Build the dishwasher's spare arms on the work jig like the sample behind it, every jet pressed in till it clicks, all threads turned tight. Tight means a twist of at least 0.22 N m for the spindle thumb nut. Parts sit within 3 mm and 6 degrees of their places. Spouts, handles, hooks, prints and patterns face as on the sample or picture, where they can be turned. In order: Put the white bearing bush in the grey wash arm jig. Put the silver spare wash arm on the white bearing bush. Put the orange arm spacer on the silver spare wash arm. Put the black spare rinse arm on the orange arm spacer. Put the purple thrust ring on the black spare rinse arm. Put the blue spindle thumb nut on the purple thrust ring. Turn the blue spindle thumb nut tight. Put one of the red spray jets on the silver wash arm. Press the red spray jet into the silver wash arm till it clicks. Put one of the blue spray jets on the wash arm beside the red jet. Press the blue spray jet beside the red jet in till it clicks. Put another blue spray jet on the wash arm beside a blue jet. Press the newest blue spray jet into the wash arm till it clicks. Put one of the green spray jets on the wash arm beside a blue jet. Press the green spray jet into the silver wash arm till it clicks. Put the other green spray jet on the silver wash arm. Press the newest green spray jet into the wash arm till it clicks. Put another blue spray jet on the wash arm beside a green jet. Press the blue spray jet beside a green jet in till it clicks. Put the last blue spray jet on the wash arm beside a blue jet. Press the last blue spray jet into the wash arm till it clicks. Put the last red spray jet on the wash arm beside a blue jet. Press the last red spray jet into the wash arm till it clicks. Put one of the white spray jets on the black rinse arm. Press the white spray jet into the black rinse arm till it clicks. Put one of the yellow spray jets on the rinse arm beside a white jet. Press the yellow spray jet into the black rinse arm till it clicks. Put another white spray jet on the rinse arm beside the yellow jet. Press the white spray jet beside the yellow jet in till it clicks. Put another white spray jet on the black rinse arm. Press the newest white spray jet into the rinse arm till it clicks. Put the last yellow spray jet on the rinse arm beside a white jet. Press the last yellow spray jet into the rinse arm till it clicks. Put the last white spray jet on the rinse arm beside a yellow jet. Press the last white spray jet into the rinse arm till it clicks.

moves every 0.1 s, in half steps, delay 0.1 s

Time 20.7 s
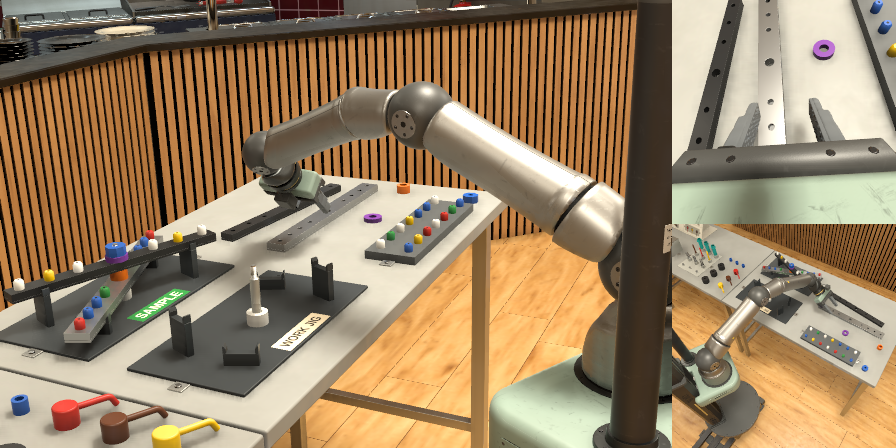C519 R484639687531565570589507454056e530580587

R516512593510500498500
R510522563
R504520532504500499500
R500510512
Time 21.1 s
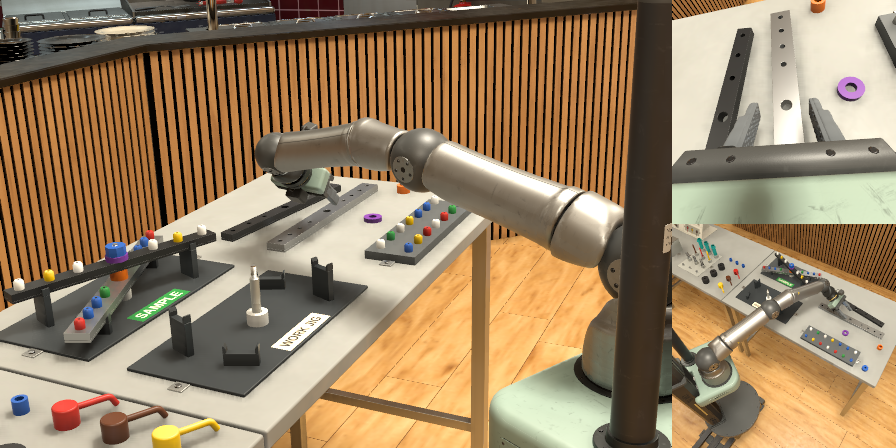C519 R487642704532561573588508454056e531598596

hold
hold
hold
R502514498
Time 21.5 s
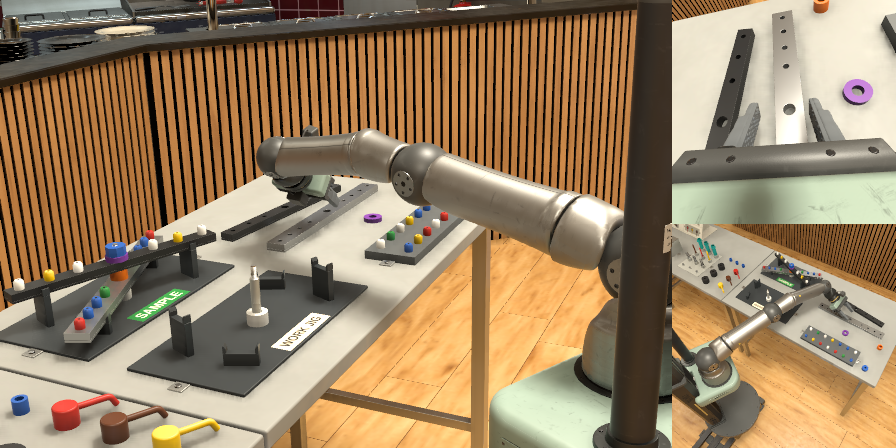C519 R487643705532560573588509454056e531600596

R505526497
R504528499
R502524500
R500520500
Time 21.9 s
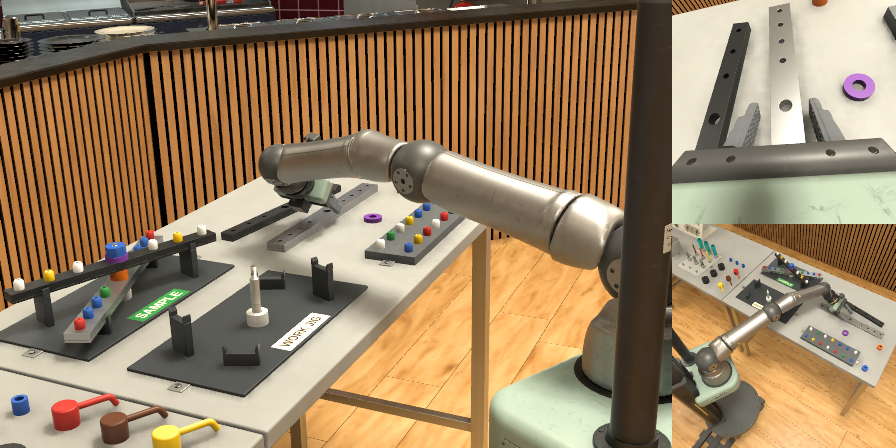C519 R488648705532560573588509454056e530599596

R500512500
R500508500
R500504500
hold
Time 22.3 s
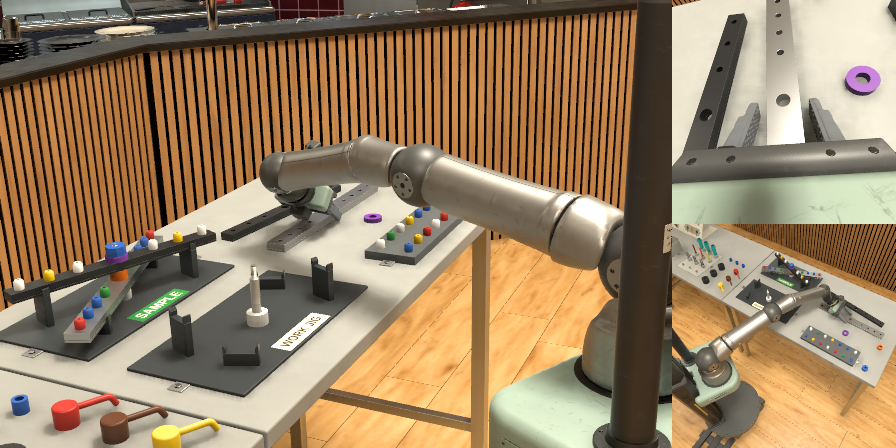C519 R488651705532560573588509454056e530600596

R500500500500500500460
R500500500500500500460
R500500500500500500460
R500500500500500500490
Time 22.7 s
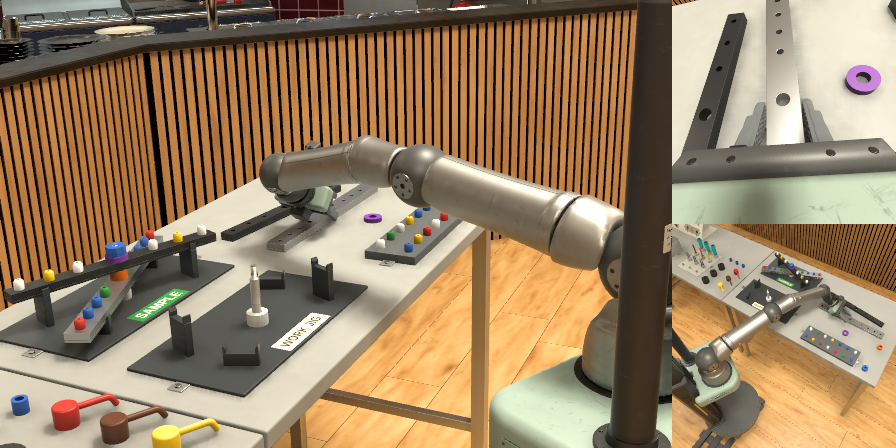C519 R488651705532560573588508454040e530600596

R500500500500500500490
R500500500500500500490
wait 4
R500490500
R500476500
R500452498
R498436492
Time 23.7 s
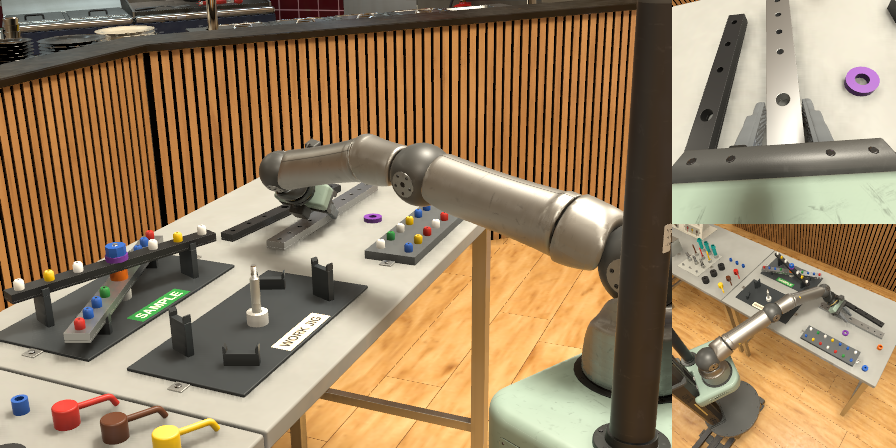C519 R488646704532560573588508454041e531598596

R494426469502498500500
R489424445502494500500
R484440420502492500500
R484466407500492500500
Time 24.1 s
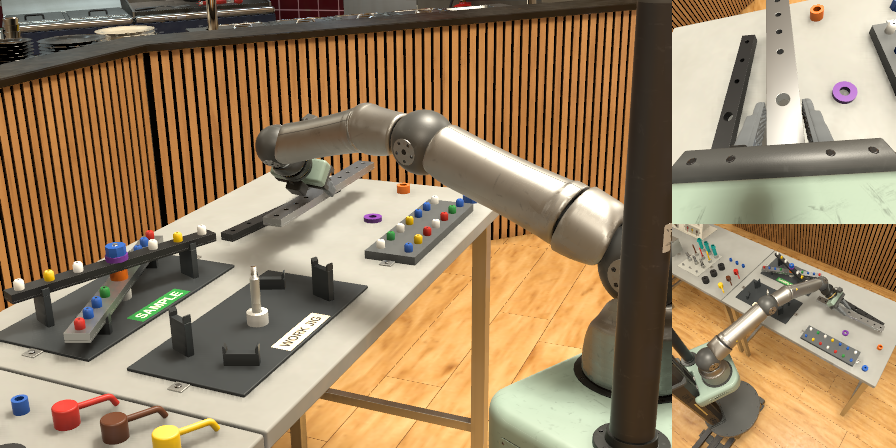C519 R486632696530560575590509457041e531576586

R482478400500492500500
R482478400500492500500
R480480398500492498500
R482482398500492498500
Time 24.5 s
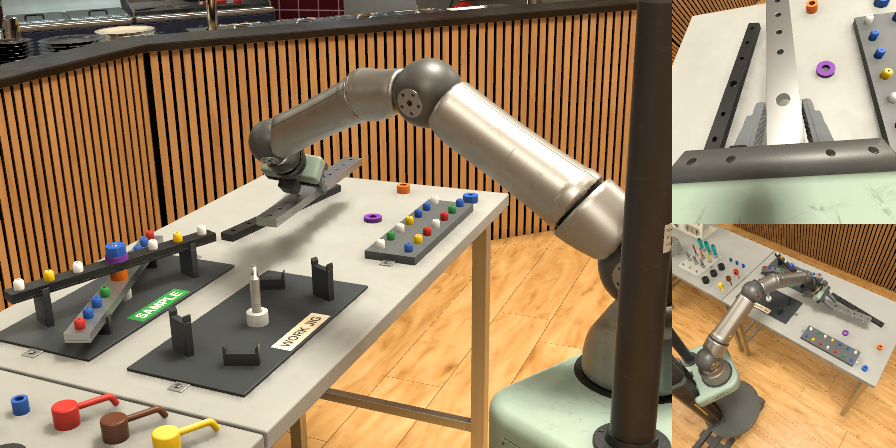C519 R482627671524560577593509464041e532558571

R482482398500492500500
R480482400500492500500
R480482400500492500500
R480480398500492500500
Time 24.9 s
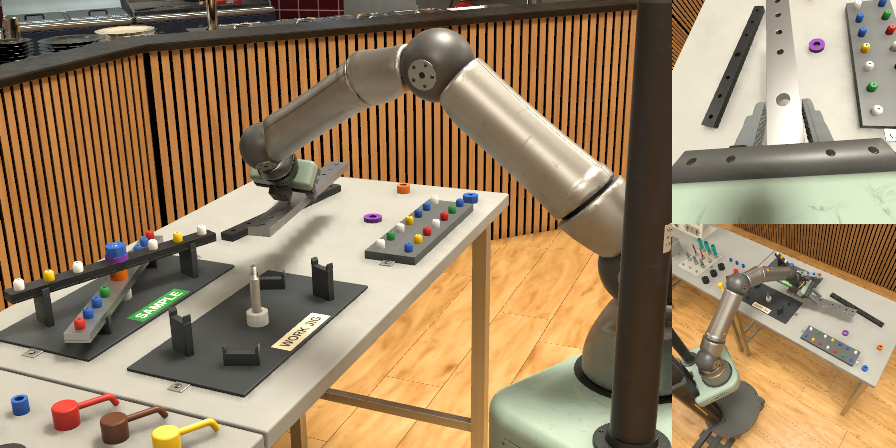C519 R477624648519560578595509470041e534548558

R480480398500492500500
R480482400500490500500
R482482400502490500500
R482480398502492498500
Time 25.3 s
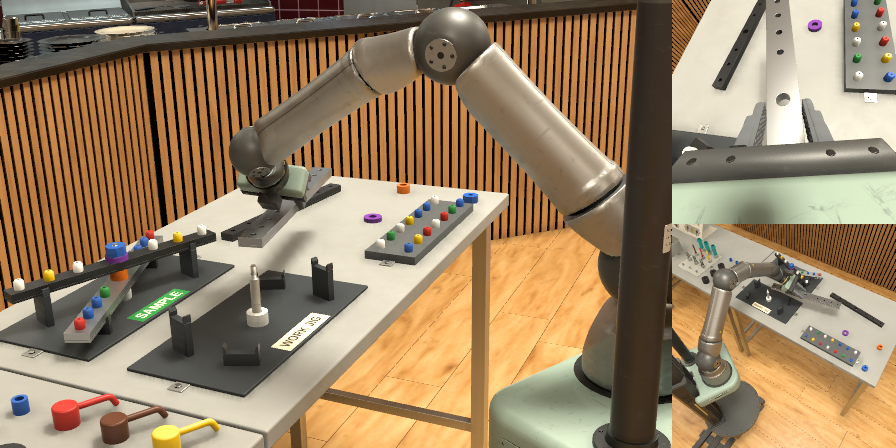C519 R474620628513560579597509477041e538541546

R480482398500492498500
R480482400500490500500
R480480400500490500500
R480482398500492500500
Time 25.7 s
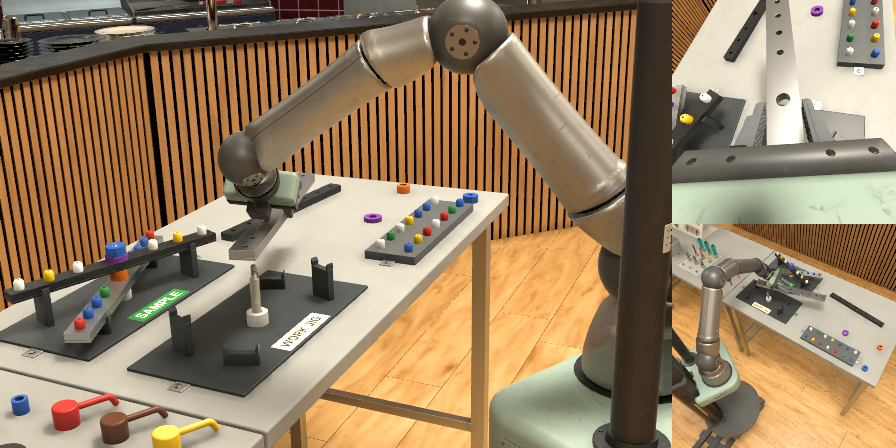C519 R469616603507560580598509484041e542537538

R480482400500492500500
R481486402502490500500
R482506410502492500500
R485528425500494500500
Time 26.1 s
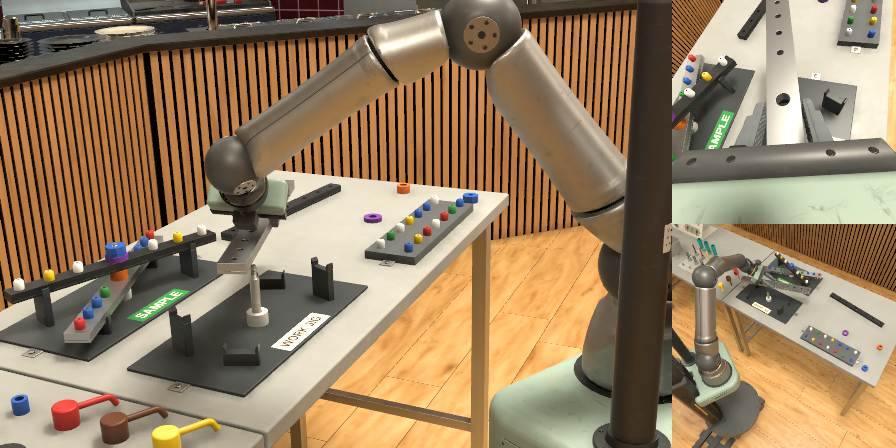C519 R465613583503560580599509490040e543536530

R491542455500496500500
R498542482
R499526494
R500508498
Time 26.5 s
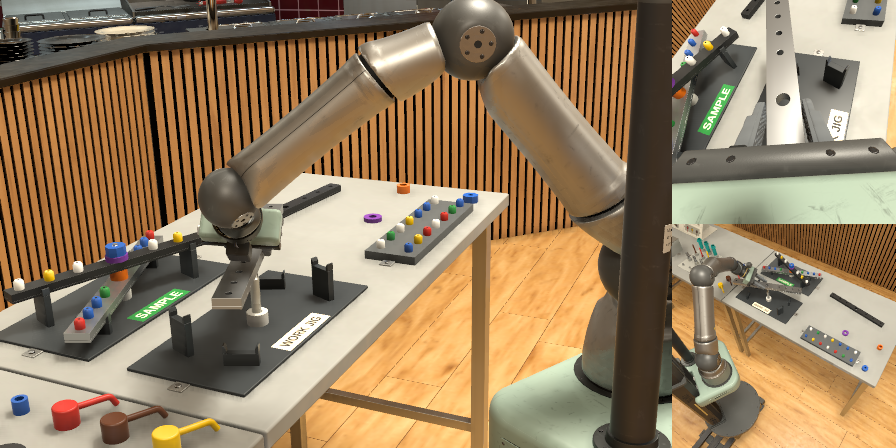C519 R463623575501560580599508492040e539539528

hold
hold
R500508502
R500520502
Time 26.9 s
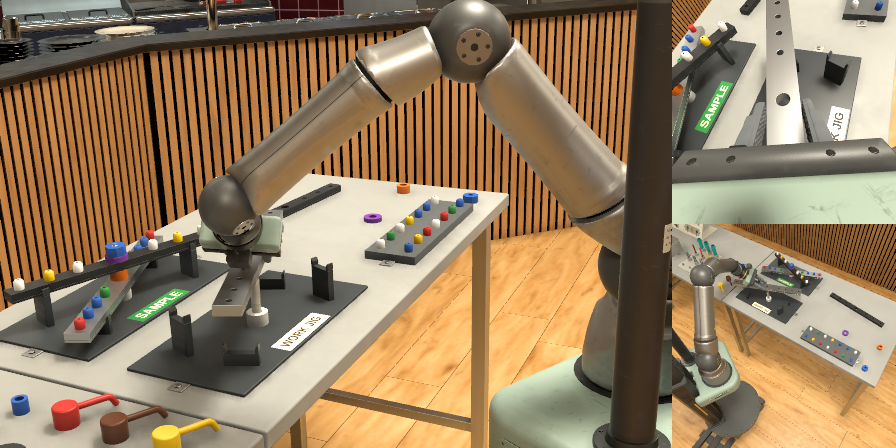C519 R463624575501560580599509492040e539539528

R500534502
R500542500
R500550500
R500550500
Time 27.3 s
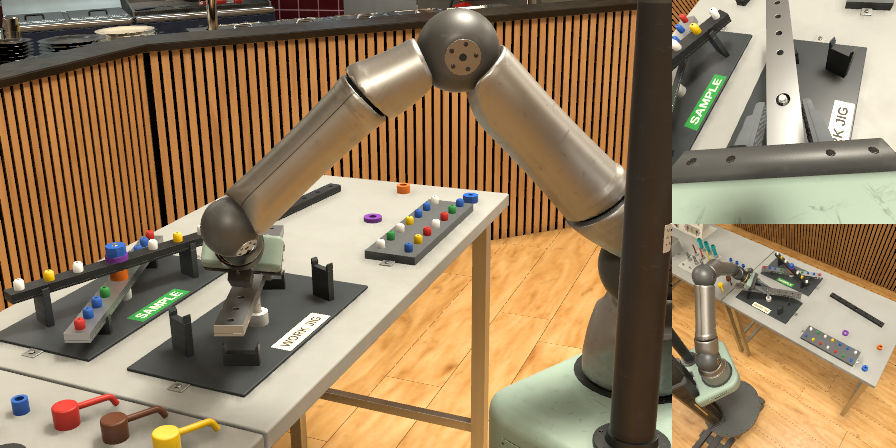C519 R463633575501560580599509492040e534542528

R500550500
R500544500
R500534500
R500522498
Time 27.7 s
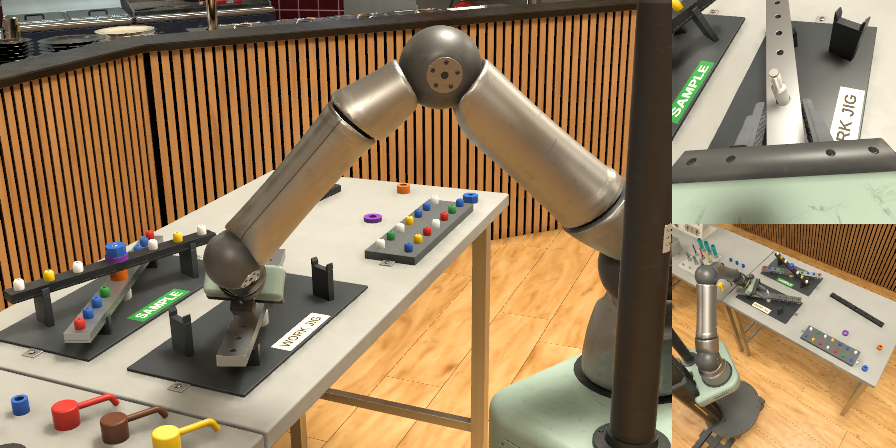C519 R463643575501560580599509492040e530547527

R500510500
hold
hold
R502502500498500500512
hold
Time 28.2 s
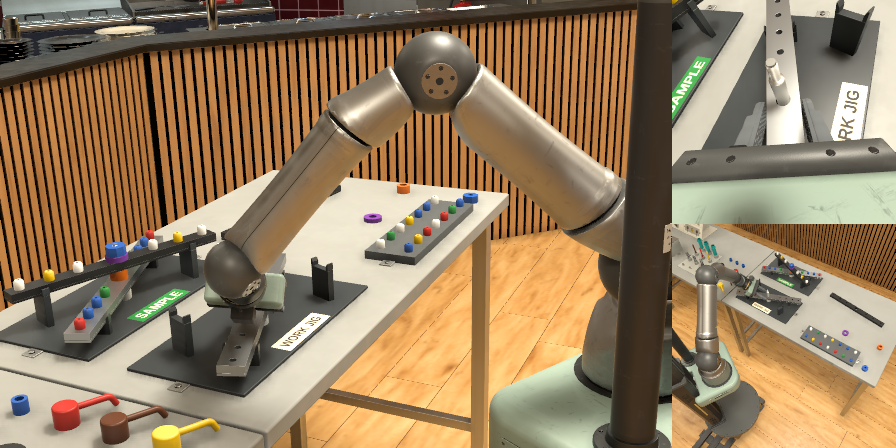C519 R463644575501560580599509492040e529548527

hold
hold
R500492500
R500478500
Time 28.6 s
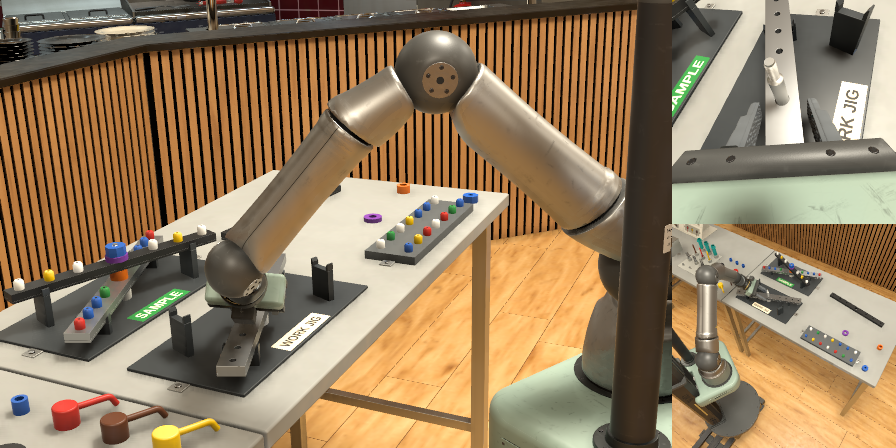C519 R463644575501560580599509492052e529547527

R500460500
R500442500
R504428509
R510416529
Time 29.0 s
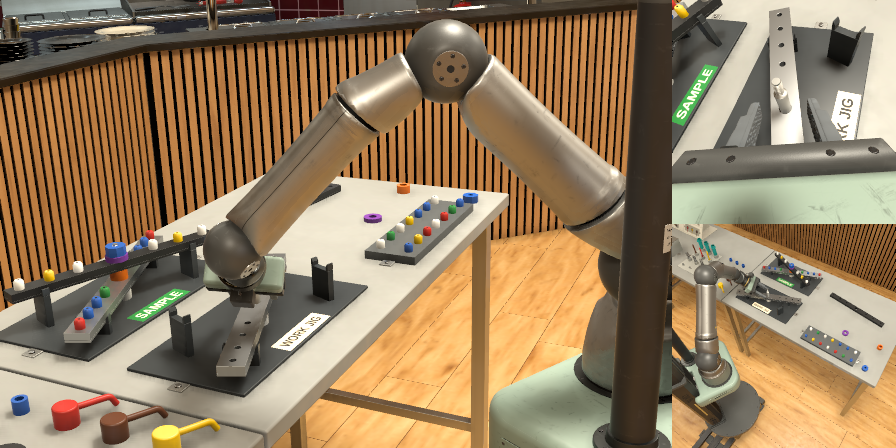C519 R464632576501560580599509492052e535542528

R519432553
R530466578500498498500
R537494595
R538506600502498498500
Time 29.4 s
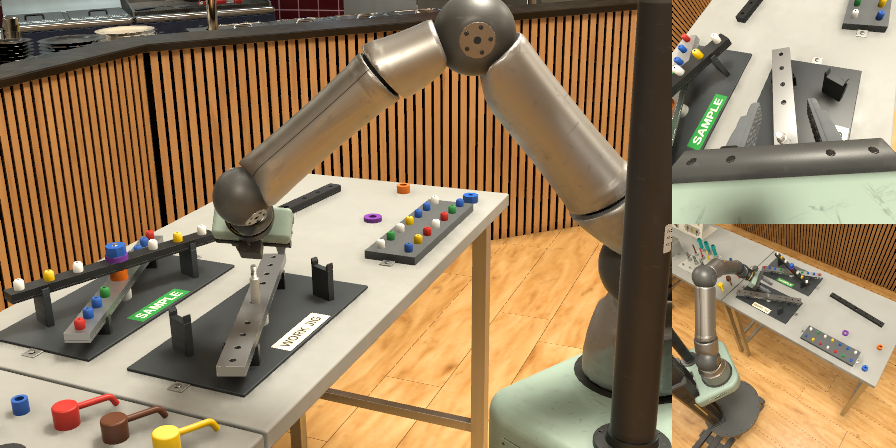C519 R470623592501560580599508493052e543536534

R538510599500496498500
R538510599
R540510598500498500500e509498525
R537512597
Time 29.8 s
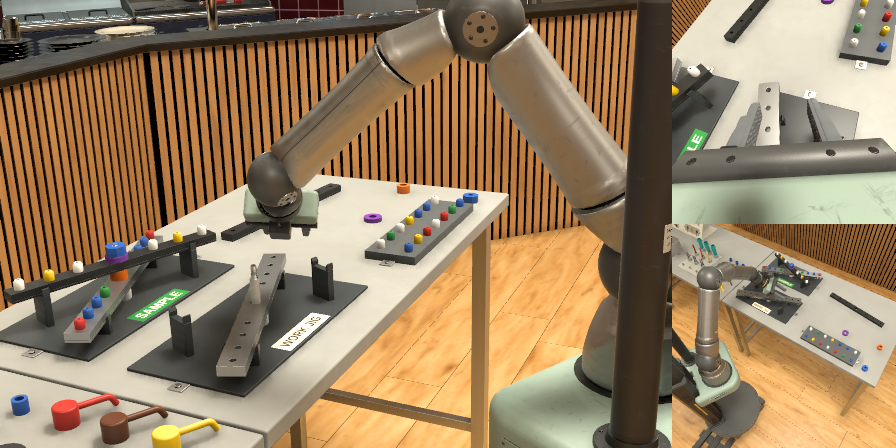C519 R477625612500561580600507495052e546535541

R537510597500498498500
R538510599500496498500
R538510599
R538510599500498500500
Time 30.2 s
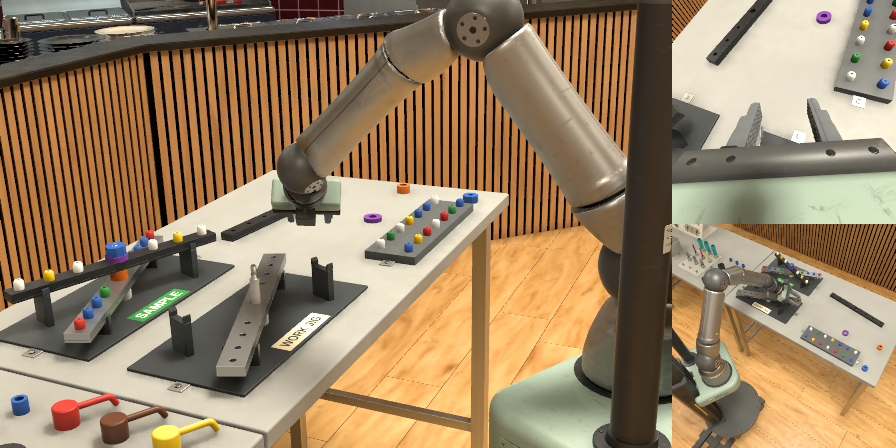C519 R486627633499561579600506497052e546536549

R538508599
R538508599500498498500
R537510597500496498500
R538510599
